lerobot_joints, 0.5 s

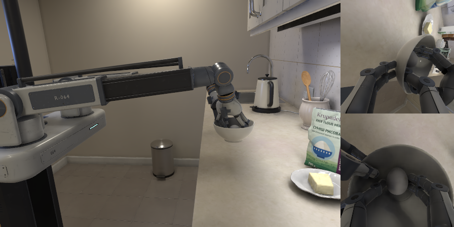R joints -13 94 259 17 -78 42, 762 61 105, 20 34 -92, 86 -51 0, 43, tips 0 -31 146, 12 30 147, -12 28 147. L joints 9 92 208 41 -82 101, 733 115 116, 25 -62 -75, 28 -69 66, 0, tips 0 7 145, 12 -8 146, -12 -7 146. Torso joints 671. Camera 680 -808 399, -18 95 -24, 98 17 -6
{"right_j1.pos": -12.6, "right_j2.pos": 94.2, "right_j3.pos": 259.1, "right_j4.pos": 17.3, "right_j5.pos": -78.3, "right_j6.pos": 41.8, "right_grip.pos": 34, "right_thumb_x.pos": 0.0, "right_thumb_y.pos": -31.2, "right_thumb_z.pos": 145.8, "right_index_x.pos": 11.5, "right_index_y.pos": 30.3, "right_index_z.pos": 146.7, "right_middle_x.pos": -11.5, "right_middle_y.pos": 27.8, "right_middle_z.pos": 146.7, "left_j1.pos": 8.7, "left_j2.pos": 91.8, "left_j3.pos": 207.6, "left_j4.pos": 40.7, "left_j5.pos": -82.4, "left_j6.pos": 100.9, "left_grip.pos": 0, "left_thumb_x.pos": 0.0, "left_thumb_y.pos": 7.5, "left_thumb_z.pos": 145.3, "left_index_x.pos": 11.5, "left_index_y.pos": -8.0, "left_index_z.pos": 146.1, "left_middle_x.pos": -11.5, "left_middle_y.pos": -7.4, "left_middle_z.pos": 146.2, "t1.pos": 670.8}

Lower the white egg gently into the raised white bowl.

{"right_j1.pos": -12.6, "right_j2.pos": 94.2, "right_j3.pos": 259.0, "right_j4.pos": 17.3, "right_j5.pos": -78.3, "right_j6.pos": 41.8, "right_grip.pos": 44, "right_thumb_x.pos": 0.0, "right_thumb_y.pos": -36.3, "right_thumb_z.pos": 145.8, "right_index_x.pos": 11.5, "right_index_y.pos": 35.3, "right_index_z.pos": 146.7, "right_middle_x.pos": -11.5, "right_middle_y.pos": 35.2, "right_middle_z.pos": 146.7, "left_j1.pos": 8.8, "left_j2.pos": 91.7, "left_j3.pos": 206.9, "left_j4.pos": 41.2, "left_j5.pos": -82.4, "left_j6.pos": 100.7, "left_grip.pos": 0, "left_thumb_x.pos": 0.0, "left_thumb_y.pos": -16.1, "left_thumb_z.pos": 130.8, "left_index_x.pos": 11.5, "left_index_y.pos": 11.0, "left_index_z.pos": 136.4, "left_middle_x.pos": -11.5, "left_middle_y.pos": 8.2, "left_middle_z.pos": 139.0, "t1.pos": 670.9}
